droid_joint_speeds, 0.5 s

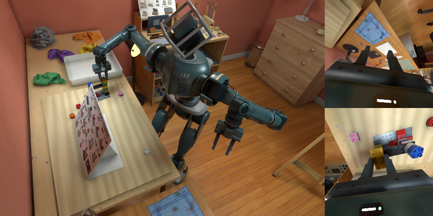R joints 80 113 -83 123 -88 85 -63, 249 -487 145, 0 0 -100, 96 -28 0, 31. L joints 123 107 -88 139 -91 99 -136, 305 413 283, 46 11 -88, -25 97 0, 50. Torso joints 380. Base. Camera 899 509 1037, -57 -42 -71, -65 76 7

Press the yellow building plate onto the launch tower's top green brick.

[-0.03, -0.01, -0.05, -0.01, -0.03, -0.06, -0.02, 1.00, 0.00, 0.00, 0.00, 0.00, 0.00, 0.00, 0.00, 0.55, 0.000, 0.000, 0.000, 0.000]
